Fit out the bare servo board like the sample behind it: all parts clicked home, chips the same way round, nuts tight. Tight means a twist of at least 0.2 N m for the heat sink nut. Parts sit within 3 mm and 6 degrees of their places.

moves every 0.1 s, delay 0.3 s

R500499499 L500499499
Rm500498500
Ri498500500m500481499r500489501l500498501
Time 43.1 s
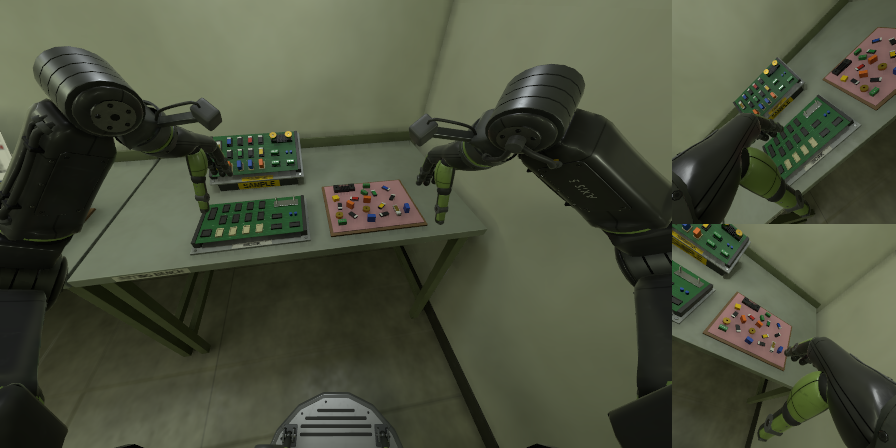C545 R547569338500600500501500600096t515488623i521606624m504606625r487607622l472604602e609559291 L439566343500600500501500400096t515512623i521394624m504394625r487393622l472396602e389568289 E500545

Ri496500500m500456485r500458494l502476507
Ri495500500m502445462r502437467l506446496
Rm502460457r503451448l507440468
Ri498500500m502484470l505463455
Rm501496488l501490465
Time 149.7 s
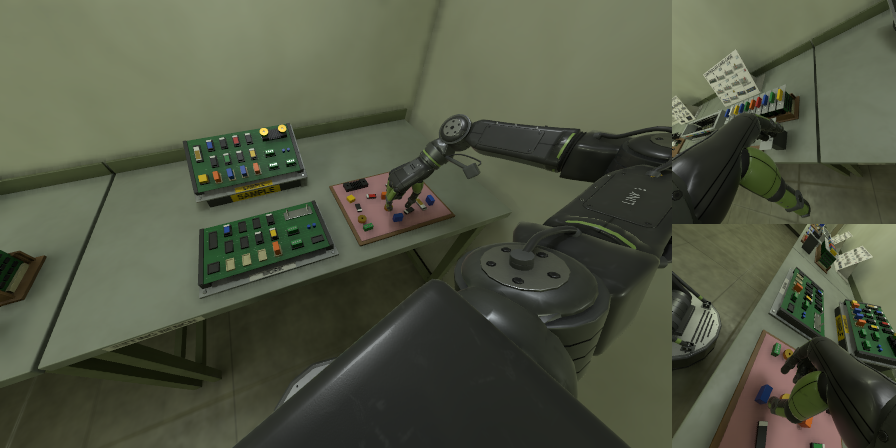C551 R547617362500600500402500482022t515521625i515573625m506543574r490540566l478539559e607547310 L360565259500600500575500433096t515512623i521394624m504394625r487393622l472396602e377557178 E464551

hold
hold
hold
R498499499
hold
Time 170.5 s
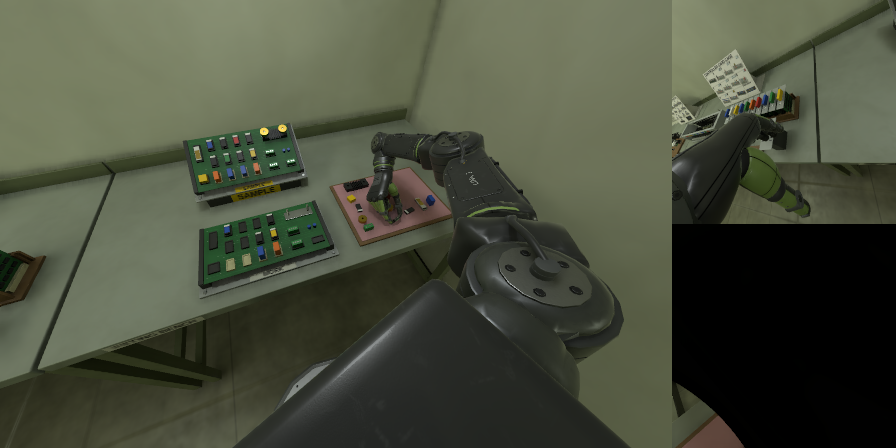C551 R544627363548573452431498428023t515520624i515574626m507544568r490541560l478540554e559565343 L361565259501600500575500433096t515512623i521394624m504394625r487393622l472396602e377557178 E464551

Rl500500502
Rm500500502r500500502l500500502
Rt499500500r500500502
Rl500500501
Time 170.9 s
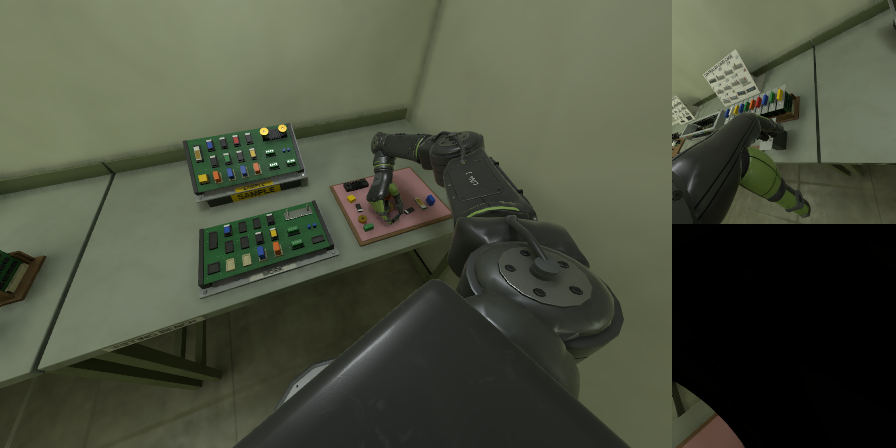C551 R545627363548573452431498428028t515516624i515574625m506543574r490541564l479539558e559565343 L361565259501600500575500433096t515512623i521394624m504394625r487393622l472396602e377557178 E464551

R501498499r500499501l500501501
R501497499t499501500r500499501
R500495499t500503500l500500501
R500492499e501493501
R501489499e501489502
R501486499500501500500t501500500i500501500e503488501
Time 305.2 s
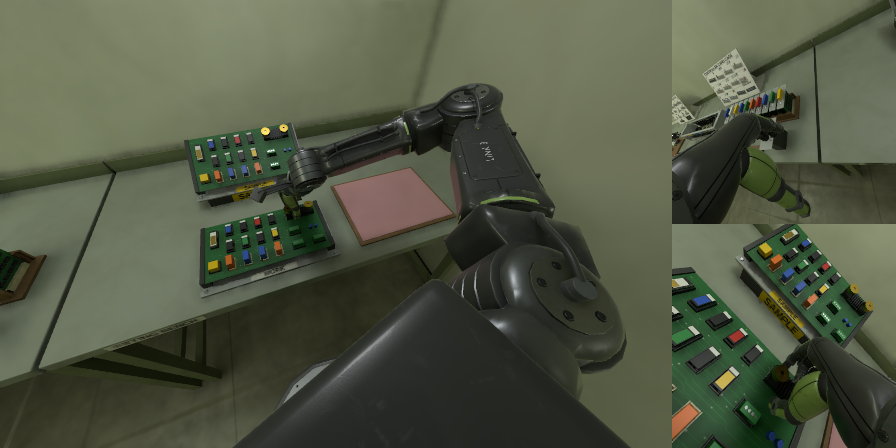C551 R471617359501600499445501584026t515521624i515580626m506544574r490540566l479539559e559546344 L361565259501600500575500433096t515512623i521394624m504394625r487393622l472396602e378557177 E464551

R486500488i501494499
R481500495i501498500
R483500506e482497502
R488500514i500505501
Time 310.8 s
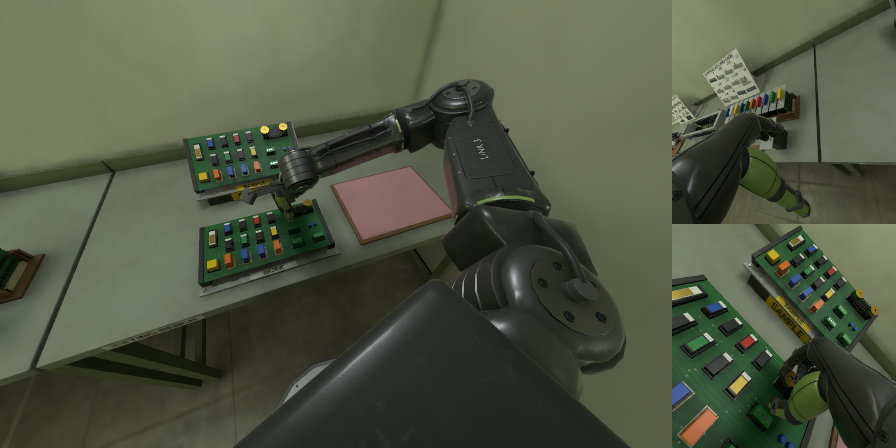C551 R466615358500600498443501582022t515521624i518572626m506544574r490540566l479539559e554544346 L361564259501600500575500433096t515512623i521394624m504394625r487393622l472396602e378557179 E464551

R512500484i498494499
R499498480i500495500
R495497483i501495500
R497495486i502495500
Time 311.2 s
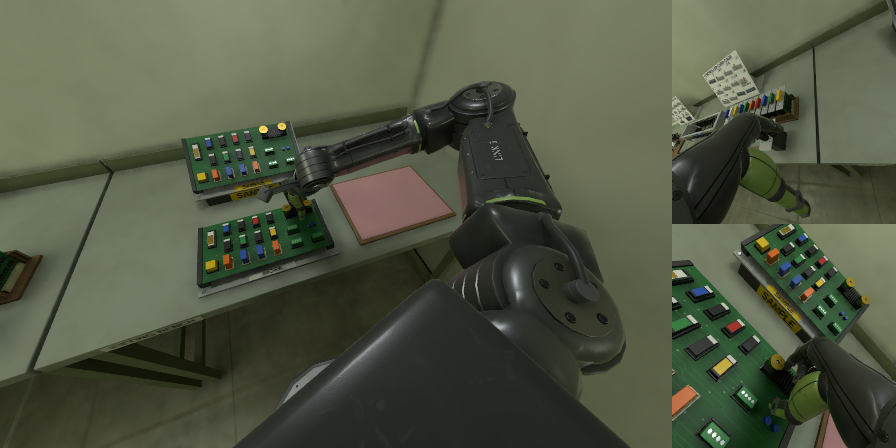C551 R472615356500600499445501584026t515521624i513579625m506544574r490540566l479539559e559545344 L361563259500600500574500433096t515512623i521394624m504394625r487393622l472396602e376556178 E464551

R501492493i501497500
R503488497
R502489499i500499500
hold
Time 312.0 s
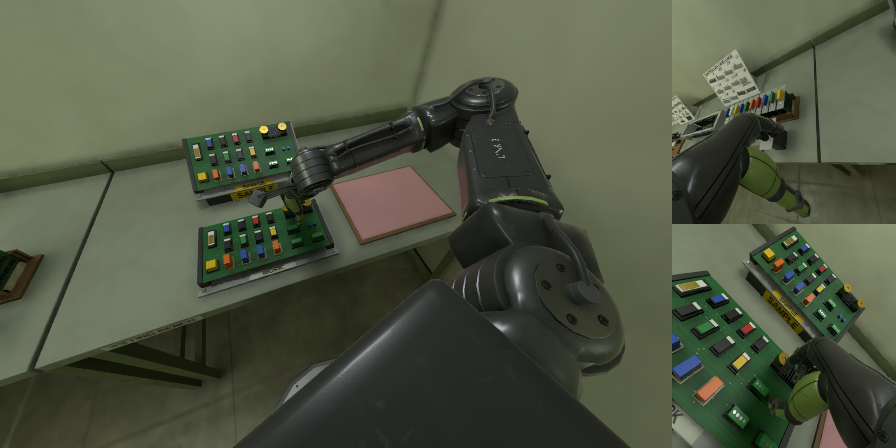C551 R472611351501600499445501584023t515521624i515573626m506544574r490540566l479539559e559543344 L361563259501600500575500433096t515512623i521394624m504394625r487393622l472396602e377556178 E464551

Rt500496501i500505501m500500504
Rt500486502i501512501m499505523
Rt500476501i503524500m499528544
Rt500475498i507525498m500552543
Rt500481497i505515498m501551525
Ri505509498m501535506
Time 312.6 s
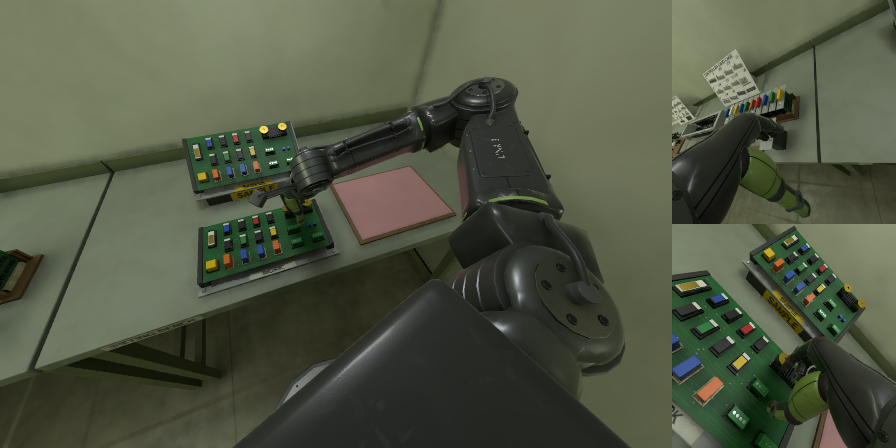C551 R472611351501600499445501584047t515507626i517588627m505549600r490540566l479539559e559543344 L361563259501600500575500433096t515512623i521394624m504394625r487393622l472396602e377556178 E464551

Rm501517500
hold
R501499500t500505501i500492501m500493500
R499499503500496500500t500515501i500485501m500488500
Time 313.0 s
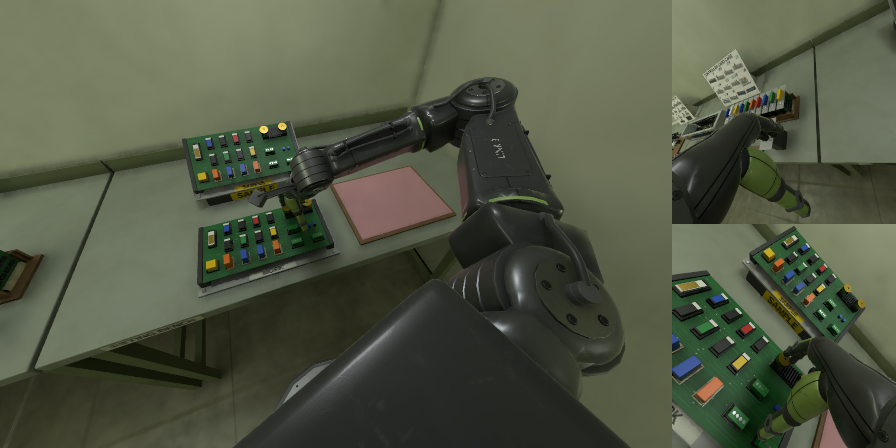C551 R472611351501600499445501584096t515488623i523606624m506604625r490540566l479539559e559543344 L361563259501600500575500433096t515512623i521394624m504394625r487393622l472396602e377556178 E464551

R496500507500491500500t500515501i500486501m500488500e503497500
R495500508500489500500t500512500i500488500m500488500e503497500
R495500508500489501500t500512500i500488500m500488500e502499499 Le500501501
R496501508500490501500t500513500i500489500m500488500
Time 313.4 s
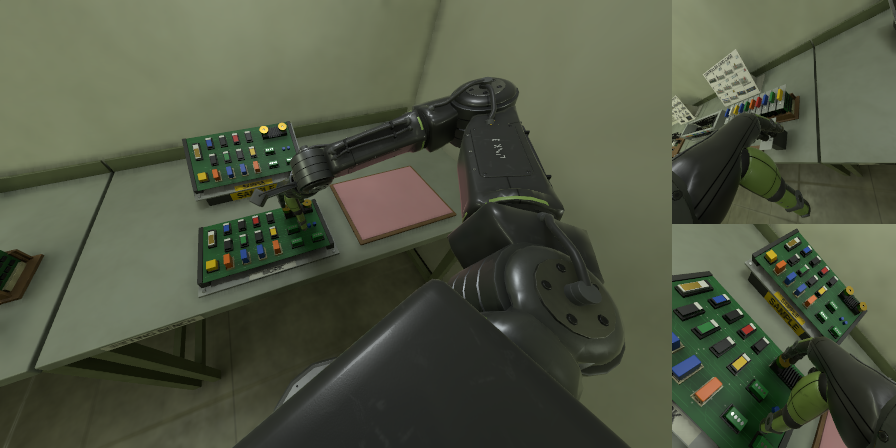C551 R471612352501600499440501580077t515501625i524592625m506594625r490540566l479539559e559543344 L361564259501600500575500433096t515512623i521394624m504394625r487393622l472396602e377557178 E464551

R496499508500490501500t500506500i500494500m500492500
R495499507500489500500t500504500i500499500m500498500
R495500508500489500500t500502500i500496500m500496500
R495500508500490501500t500503500m500496500
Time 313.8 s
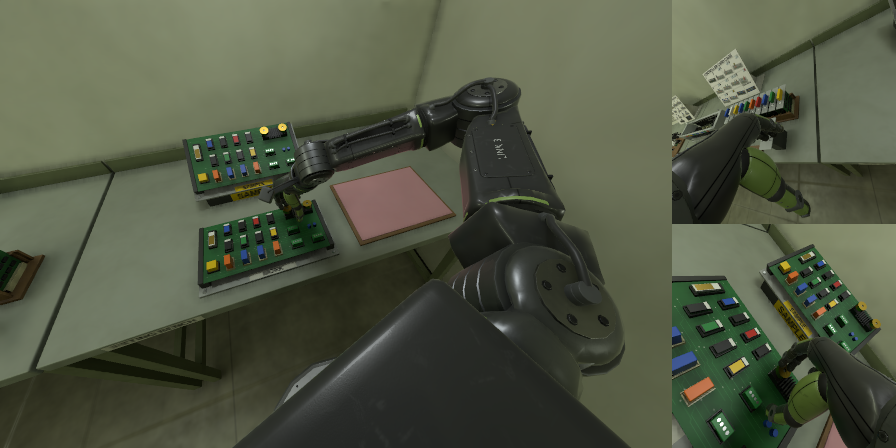C551 R468612356501600499426501568050t515514624i524579626m506580625r490540566l479539559e560543344 L361564259501600500575500433096t515512623i521394624m504394625r487393622l472396602e377557178 E464551

R496500508500490501500t500501500i500499500m500499500
R496500507500489500500t500506499i500498499m500498499r500500499
R496500507500489500500t500502500i500499500m500499500r500500501
R497501504500490501500t500503500i500497500m500498500r500501500
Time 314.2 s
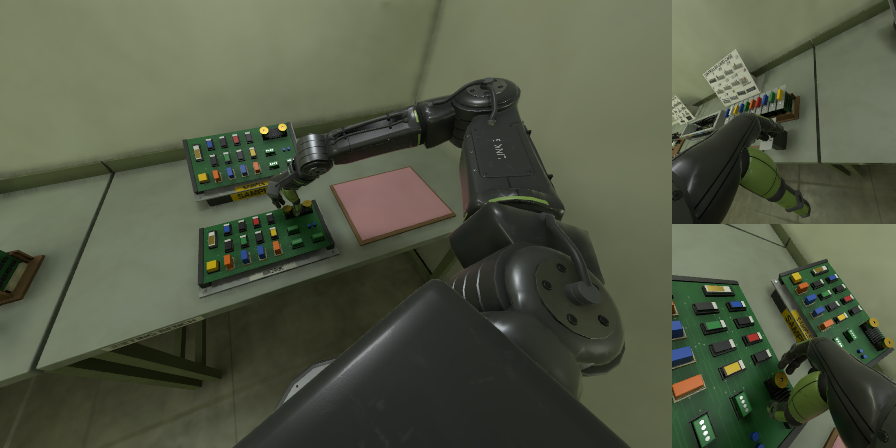C551 R466613360501600499418501557045t515516625i524576626m506577625r490540566l479539559e560543344 L361564259501600500575500433096t515512623i521394624m504394625r487393622l472396602e377557178 E464551

R499503501500490501500t500499500i500501500m500501500r500500501e500498500
R501503500501489500500i500501500m500500501
R501503499501489500500i500501500m500500501
R501504499500490500500m500499500
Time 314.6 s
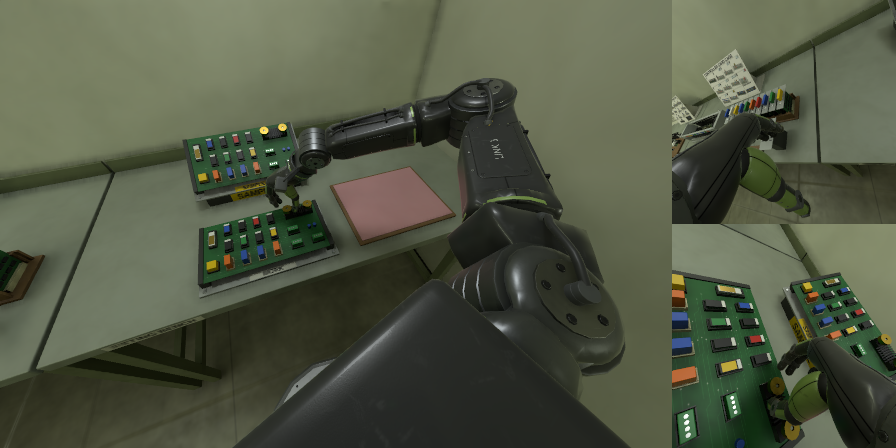C551 R464614362501600499409501542041t515519624i524574625m506576625r490540566l479540559e559543344 L361564259501600500575500433096t515512623i521394624m504394625r487393622l472396602e377557178 E464551

R501503500499490500500
hold
R501499499500498501500
R501499499
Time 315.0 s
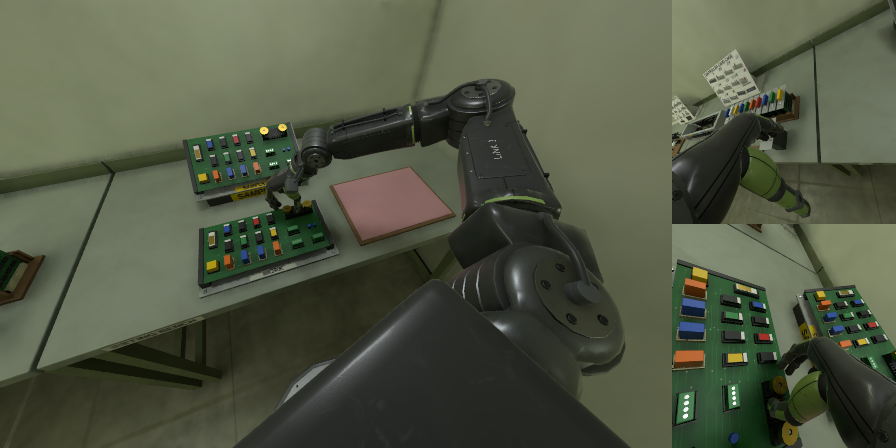C551 R464616362501600499404501527042t515518624i524576625m506575625r490540566l479540559e559544344 L361564259501600500575500433096t515512623i521394624m504394625r487393622l472396602e377557178 E464551

hold
hold
R501501500
R502502500t500504500i500495500m500495500
R502501500
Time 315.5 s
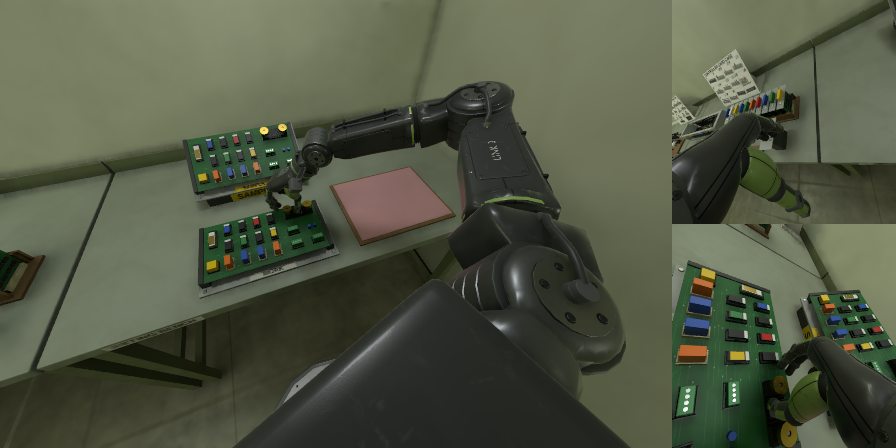C551 R464616362501600499403501525042t515518624i524576625m506575625r490540566l479540559e559544344 L361564259501600500575500433096t515512623i521394624m504394625r487393622l472396602e377557178 E464551

Rt500504500i500495500m500495500
Rt500503500i500495500m500495500
Rt500503500i500495500m500495500
Rt500503500i500495500m500495500
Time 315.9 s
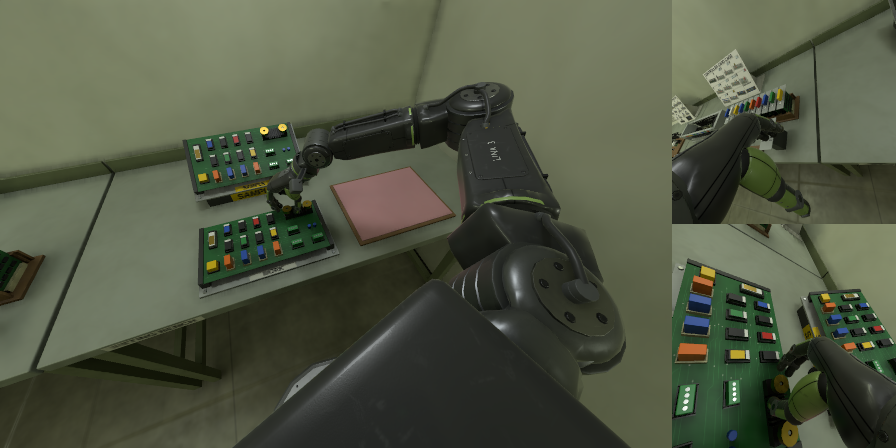C551 R465617362501600499403501525033t515522624i524571625m506570625r490540566l479540559e559545344 L361564259501600500575500433096t515512623i521394624m504394625r487393622l472396602e377557178 E464551

Rt500504500i500495500m500495500
Rt500504500i500495500m500499500
Rt500504500i500501500m500501500
Rt499504500
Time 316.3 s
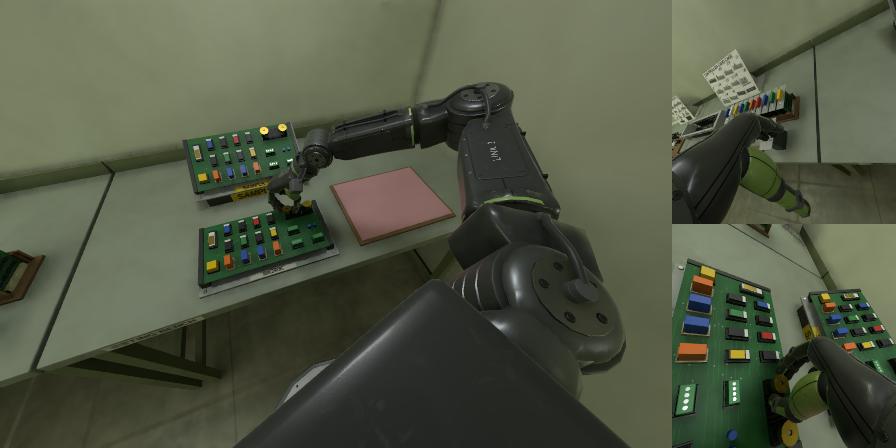C551 R465617362501600499403501526026t515525624i524566625m506565625r490540566l479540559e559545344 L361564259501600500575500433096t515512623i521394624m504394625r487393622l472396602e377557178 E464551

Rt499500500i500497499m500498499
Rt501510497i499490498m500492497r500500498l500500499
Rt502521493i498485496m500487495r500500497l500500497
Rt503529488i497483494m499485493
Rm499486494r500500497l501500498
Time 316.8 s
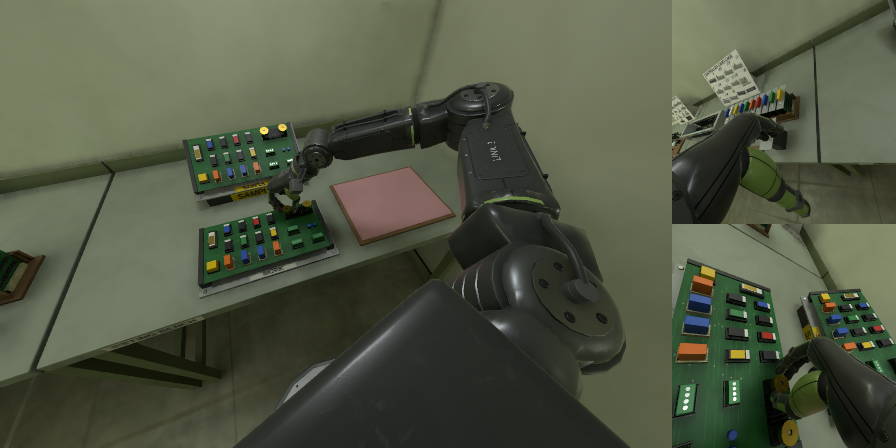C551 R465617362501600499403501526019t515530624i524563625m506564625r490540565l479540558e559545344 L361564259501600500575500433096t515512623i521394624m504394625r487393622l472396602e377557178 E464551

R501499499500501500500t503529488i497484494r500500497l501501498
R501499500500502500500r500500497l501501498
R501499500500504500500m500486494r500500497l500500498
R501499500501508500500r500500497l500500498
R502500500500518499500e501504500
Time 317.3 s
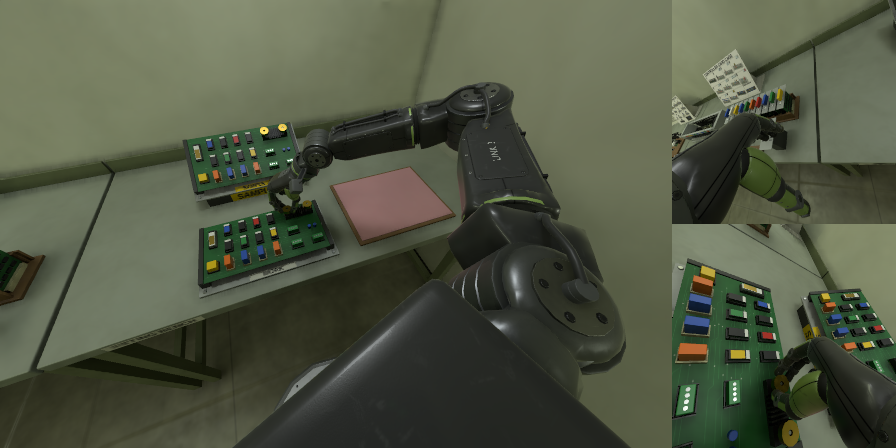C551 R465617362501600499404501526017t515531624i524562625m505563625r491540562l479540555e559545344 L361564259501600500575500433096t515512623i521394624m504394625r487393622l472396602e377557178 E464551

R502500500500529499500t505528489r499501498l500501498e500514501
R502499501500529500500
R502499502500516500500
Rt510527489r500501499l500501499
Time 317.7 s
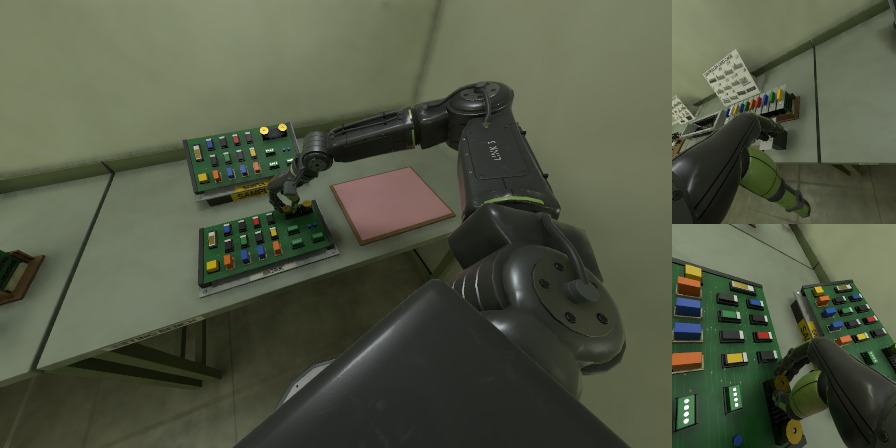C551 R465616362501600499414501551016t511532623i525562625m505563625r490540558l479541553e559547345 L361564259501600500575499433096t515512623i521394624m504394625r487393622l472396602e377557178 E464551

R502499501500501500500
hold
Rt510528489i496483494r500501499
R502499500500509499500e497508501 Le500500501
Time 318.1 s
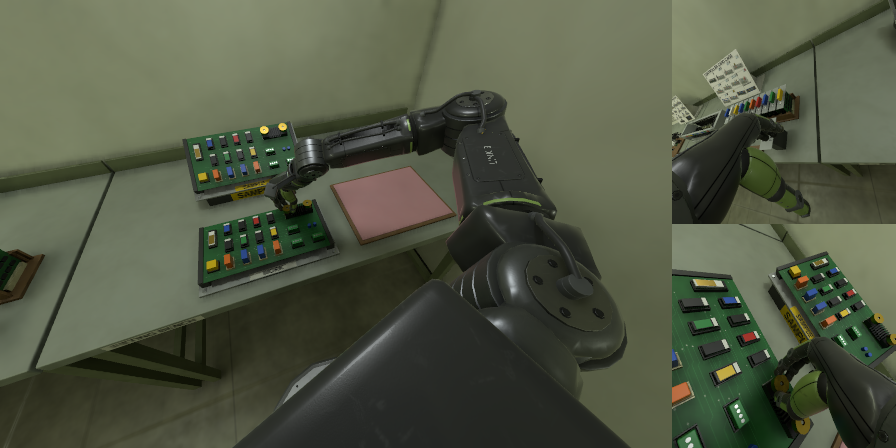C551 R465616362500600499422501562016t511531623i525562625m506562625r490541557l478542551e558548345 L361564259501600500575500433096t515512623i521394624m504394625r487393622l472396602e377557178 E464551

R502499500500530499500
R502499500500539500500
R501499499501525500500t511528488i497482493r500501499
Rt513528489i497481493m500491497
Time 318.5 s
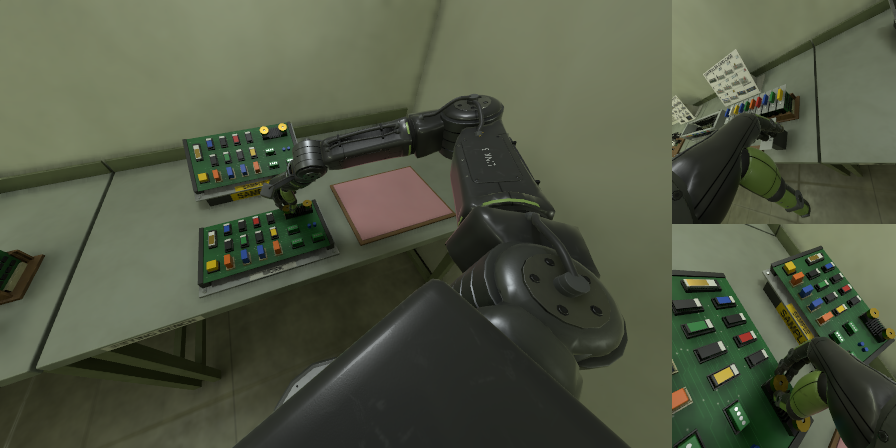C551 R465616362501600499436502577016t511531623i524563626m505562625r490542556l478542551e556551345 L361564259501600500575500433096t515512623i521394624m504394625r487393622l472396602e377557178 E464551

hold
hold
R500499499499524500500t514528488i495480492
R500499499500543500500
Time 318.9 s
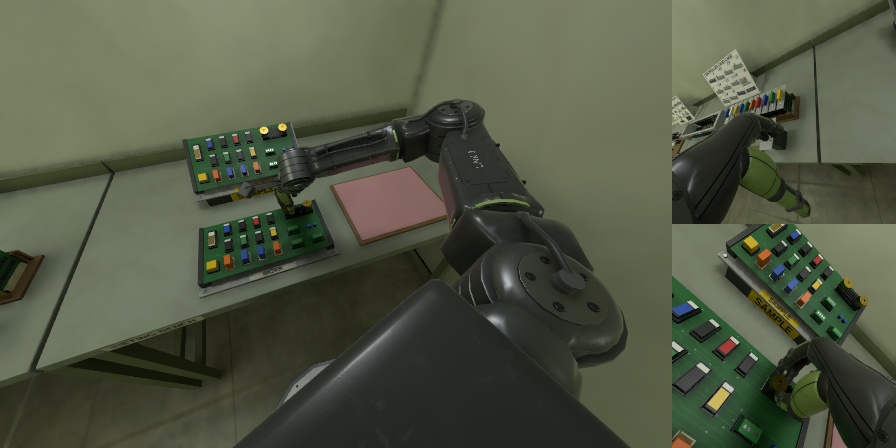C551 R465616362501600500454501589014t510532623i525563626m505559624r490543556l478542551e552552346 L361564259501600500575500433096t515512623i521394624m504394625r487393622l472396602e377557178 E464551

R500499499501532500500
Rt517528488m500492496
R498498499500502500500
Rm500496498
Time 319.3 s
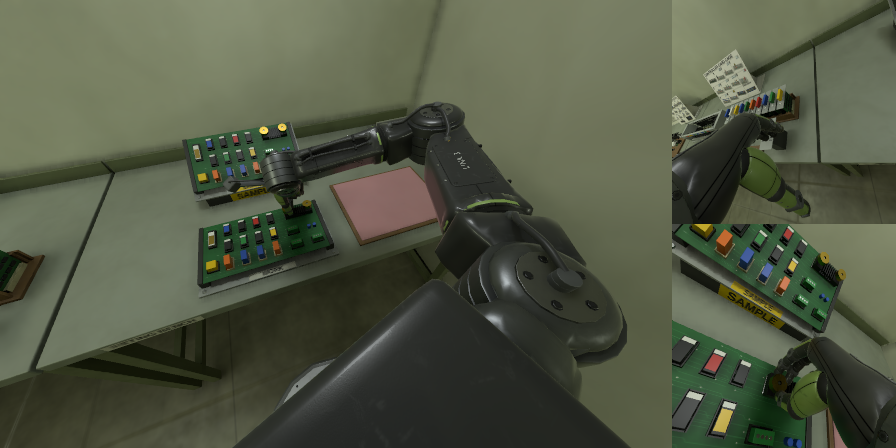C551 R466617362500600499494501600012t510533623i523563626m505557624r490543556l478542551e543554347 L361564259501600500575500433096t515512623i521394624m504394625r487393622l472396602e377557178 E464551

R497498499500504500500
R496499499500523500500t515527488i497479492m500499500
R496499499500540501500
R496498499500530501500e473504498
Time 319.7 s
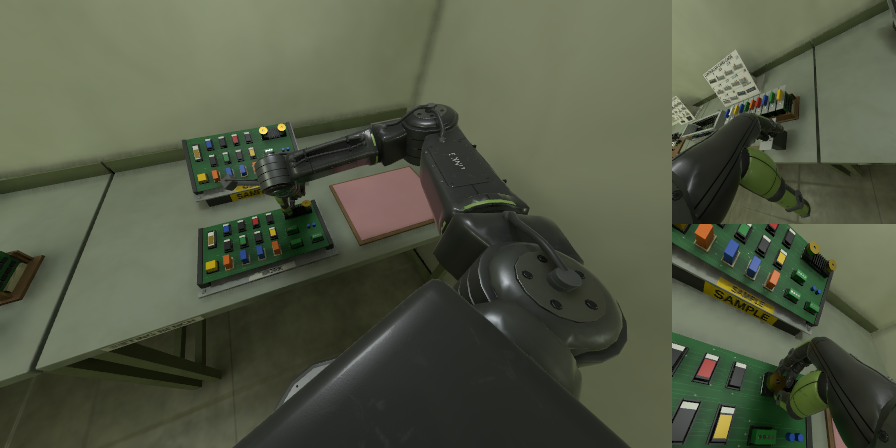C551 R466617362501600499497501600011t511533623i523563626m505554622r490543556l478542551e541554347 L361564259500600500575500433096t515512623i521394624m504394625r487393622l472396602e377557178 E464551

R496498499500512500500t510527489i498480493m500492496e486499499 Le501498497
hold
hold
Rt510520492i496483494
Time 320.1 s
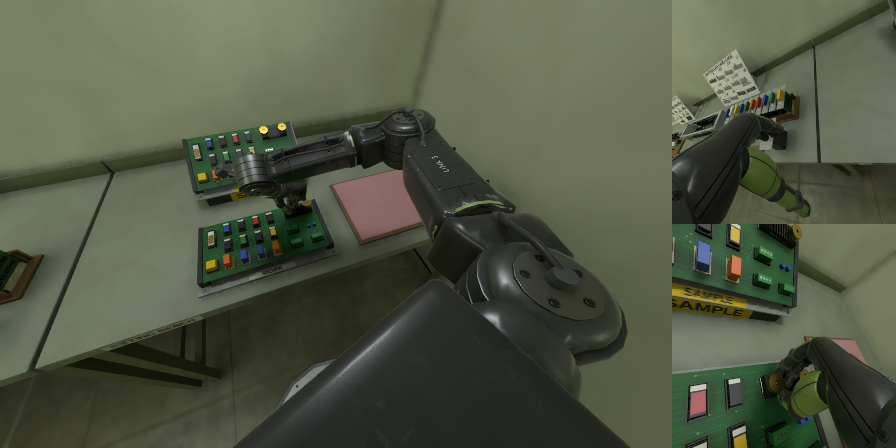C551 R466616362501600500536500593002t508540621i523561625m505552622r490543556l478542551e532555347 L361564259501600500575500433096t515512623i521394624m504394625r487393622l472396602e377557179 E464551

R493497499t509510497i497490497m500501500r500499502l500499501
Rt507491503i499503500m501513503r500499504l500499503
R494498499t505478504i500511500m501517503r500498508l501497506
Rt506476504i500512500m501520503r500499505l501498507
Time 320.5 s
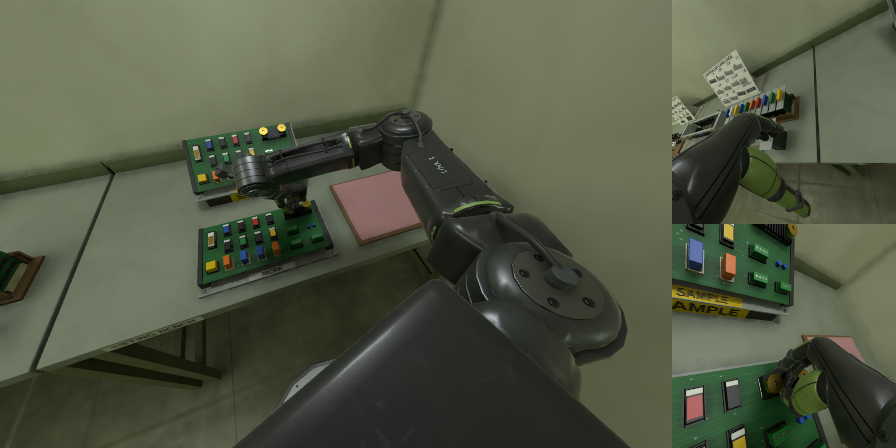C551 R466617362501600499537500593000t506541621i524561626m505552622r490542556l478542551e531556346 L361564259500600500575500433096t515512623i521394624m504394625r487393622l472396602e377557178 E464551

R496498500t509480502i500513499
R500498500t505493500i500506499r500500502l500500502
R502497499500498500500t503500500i500502500l500500501
R503498499500491500500r500500502
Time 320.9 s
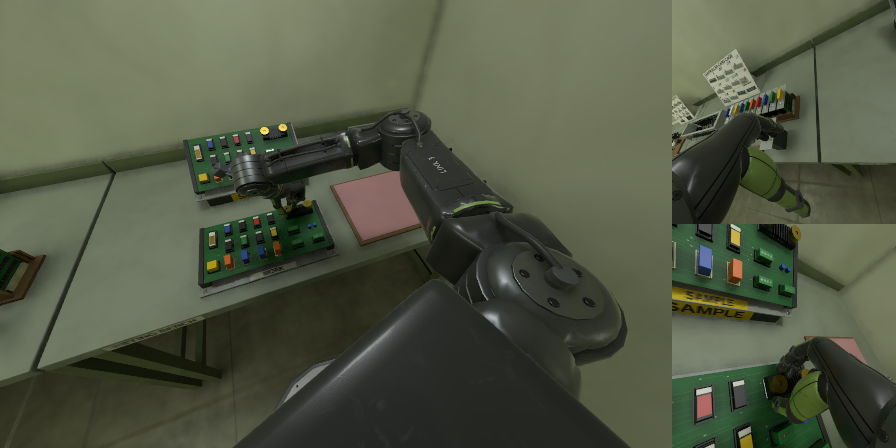C551 R465616362500600499536501593044t513516625i524575625m507575625r490541563l479539559e532556346 L361565259501600500575499433096t515512623i521394624m504394625r487393622l472396602e378557178 E464551

R502499500500483501500t500502500r500500502
R501499500500471501500
R501499500499461500500e532494501
R501499500499456500500 Le500500500
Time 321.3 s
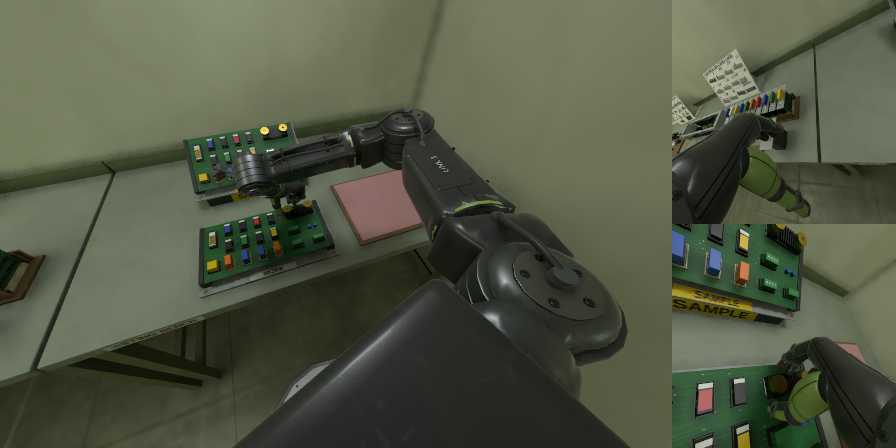C551 R465616362500600499523501597043t515518625i524576626m507575625r490540565l479539559e535555347 L361564259501600500575500433096t515512623i521394624m504394625r487393622l472396602e378557178 E464551

R501499499500454501500
R501500499500453501500e537495496 Le499502503
R501498500499453501500
R501498500499457501500
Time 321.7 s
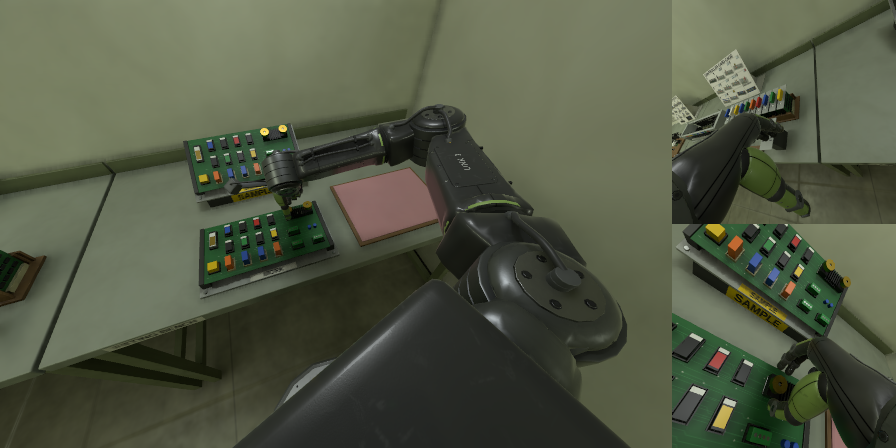C551 R465617362501600499460501592043t515518624i524576626m507576625r490540566l479539559e550554346 L361565259501600500575500433096t515512623i521394624m504394625r487393622l472396602e377557178 E464551

R500498499500460501500e514492497 Le500500500
R500499500500467502500
R500498501500476502500
R501499500500486501500
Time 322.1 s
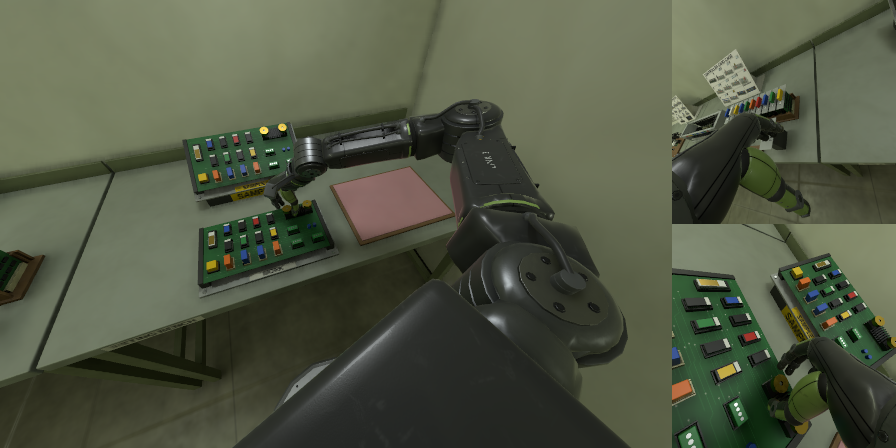C551 R464616361502600500412502548043t515518624i524576626m507576625r490540566l479539559e559550345 L361564259501600500575500433096t515512623i521394624m504394625r487393622l472396602e377557178 E464551

hold
R501499499499499500500
hold
R500499500500500500500
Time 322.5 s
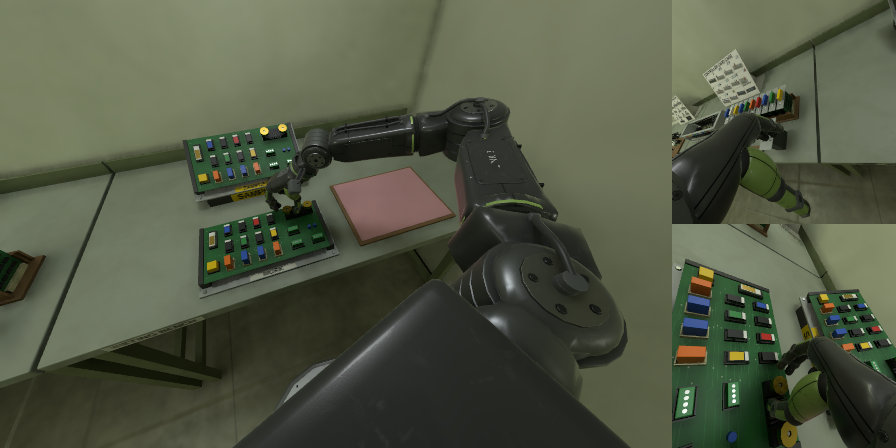C551 R464616362501600500403501526043t515518624i524576626m507576625r490540566l479539559e561550344 L361565259501600500575500433096t515512623i521394624m504394625r487393622l472396602e377557178 E464551

hold
R501501500
R502502500t500502500i500497500m500497500
R502502500t500505500i500494500m500495500
Rm500495500
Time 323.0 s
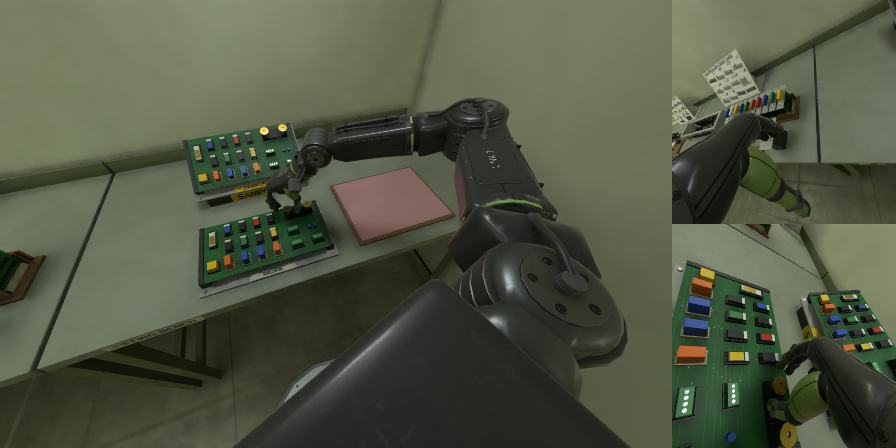C551 R464616362501600500403501526043t515518624i524576626m507576625r490540566l479539559e560551344 L361565259501600500575500433096t515512623i521394624m504394625r487393622l472396602e377557178 E464551

Rt500505500i500494500m500495500
Rt500504500i500494500m500495500
Rt500504500i500494500m500495500
Rt500505500i500494500m500495500
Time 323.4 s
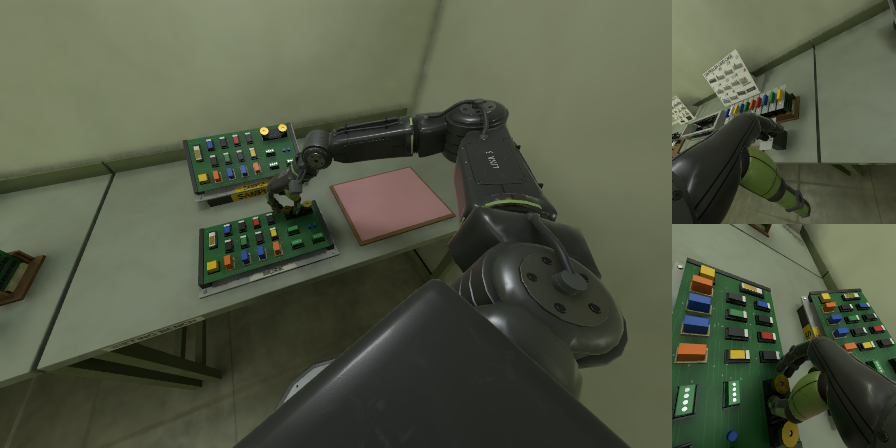C551 R464617362501600500403501526030t515523625i524568626m507569625r490540566l479539559e561551344 L361565259501600500575500433096t515512623i521394624m504394625r487393622l472396602e377557178 E464551

Rt500505500i500494500m500494500
Rt500505500i500498500m500494500
Rt500503499i499497499m500498499
Rt501516495i498492497m499494496r500500498l500500499
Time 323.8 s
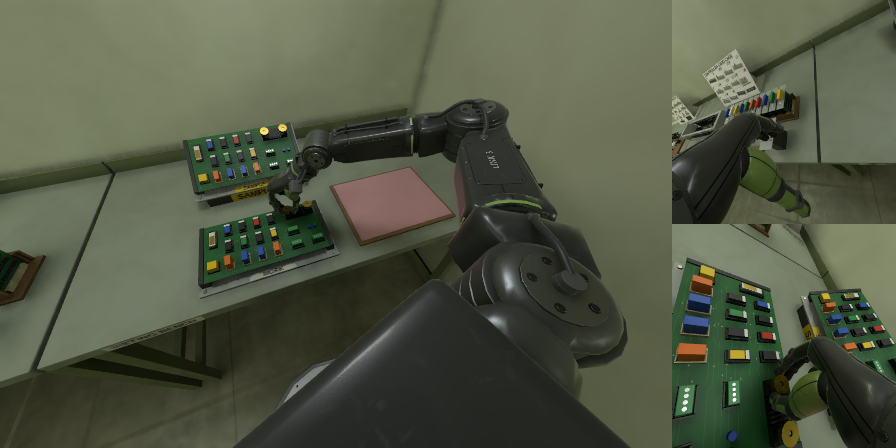C551 R464617362501600500403501526021t515527625i524563626m507563626r490540566l479539559e561551344 L361565259501600500575500433096t515512623i521394624m504394625r487393622l472396602e377557178 E464551

Rt502527490i498486495m499489494r500500497l501500497
Rt503531488i497484494m499486493
Ri497484494r500500497l501501497
R501498500500501500500i497483494m499485494r500500497
R501498500500503500500l500500498
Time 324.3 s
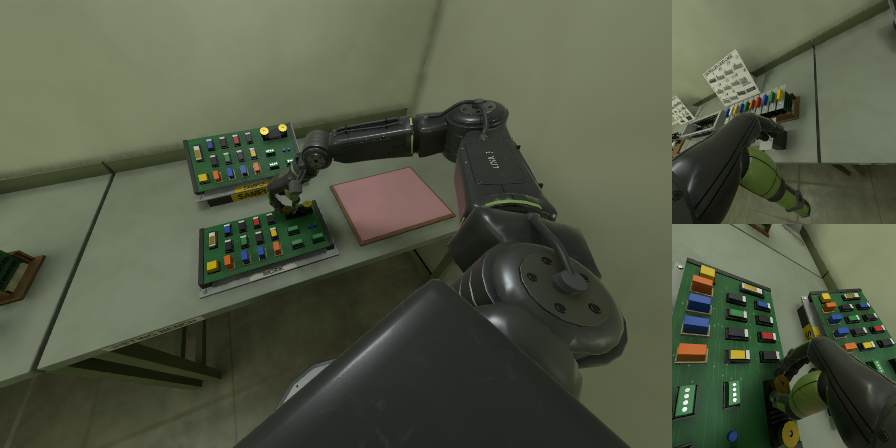C551 R464617362501600500403501526018t516530624i524562626m506563625r491540563l479539557e561551344 L361565259501600500575500433096t515512623i521394624m504394625r487393622l472396602e377557178 E464551

R501498501500506500500t502530488r499500497l500500498
R502499500500516499500
R503499501500528499500r500501497l500501498e499512500 Le500500500
R503499502501531500500
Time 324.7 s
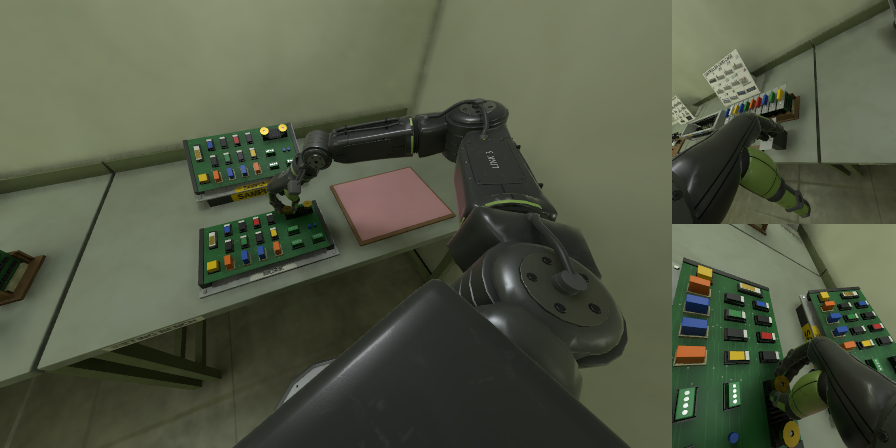C551 R464617362501600499405501530017t516529624i524561626m505562625r490540560l479540554e561551344 L361565259501600500575500433096t515512623i521394624m504394625r487393622l472396602e377557178 E464551

R504499503501520500500
Rt507529488i497486494m500483492r499501499l500501499
hold
hold
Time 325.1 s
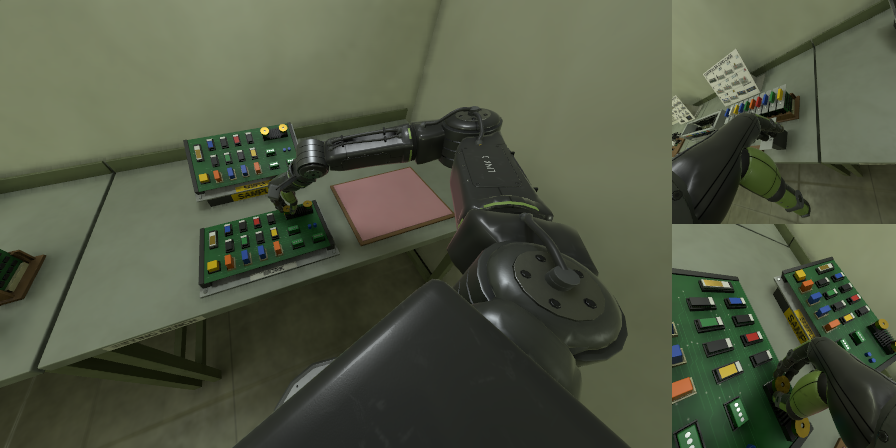C551 R465617362501600499422501562016t511531624i525559625m505563626r490541557l479541552e560554345 L361565259501600500575500433096t515512623i521394624m504394625r487393622l472396602e378557178 E464551

R503499502500524500500t508529488r500501499l500500499e491515501
R503499502500543500500
R503498502501533500500
Rt513528489i495485494
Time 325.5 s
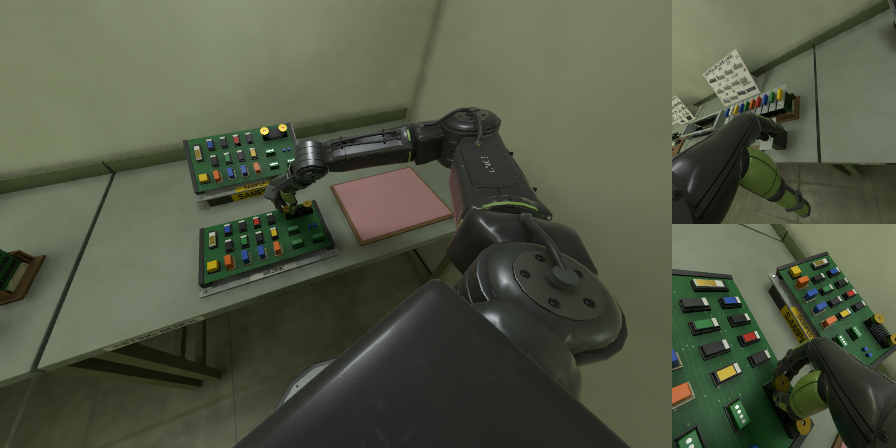C551 R464617362500600499438501578015t509532623i526559625m505563625r490542556l478542551e558557345 L361564259501600500575500433096t515512623i521394624m504394625r487393622l472396602e377557178 E464551

Rt516528489m500483492
Rt518528489
R505498503500505499500
R505499502500525499500t519529488
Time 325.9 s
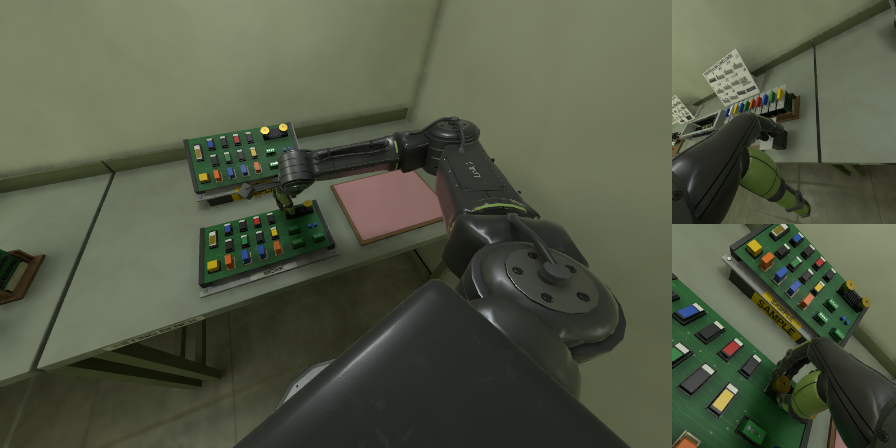C551 R465617362500600499453500588014t506532623i526558625m506563625r490542556l478541551e554559346 L361564259501600500575500433096t515512623i521394624m504394625r487393622l472396602e378557178 E464551

R505499502500542499500e466503503
R503499500500532500500t518529488i495482493
Ri494479491m499492496
R498498498m500496498
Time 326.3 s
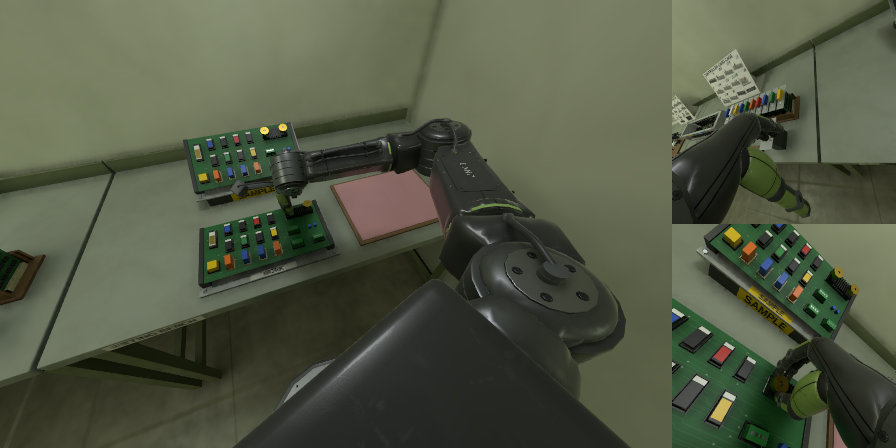C551 R465617362500600499483501599013t510531623i526562626m506557623r490542556l478541551e546560346 L361564259501600500575500433096t515512623i521394624m504394625r487393622l472396602e377557178 E464551

Ri496477490m500503502
Rt511522492i499483494m500503502
R496498499t504507498i500494498m500501500
Rt500499500i500501500m500499499
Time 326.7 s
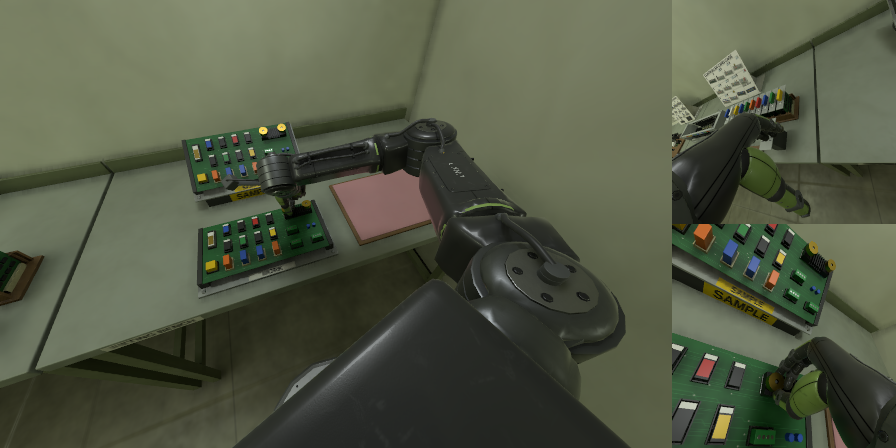C551 R466617362500600500494500600009t513533623i523563626m506551621r490542556l478541551e543560346 L361564259501600500575500433096t515512623i521394624m504394625r487393622l472396602e377557178 E464551

Rt500497500i499503500m500502499
Rt501496500i500505500m500504500
Rt503486500i500514499m500516502r500500503l500499504
R497497498500498500500t504485500i501510499m501522504r500499504l500499503
R498498498500492500500t503490501i501506500m501524504r500498507l501498506
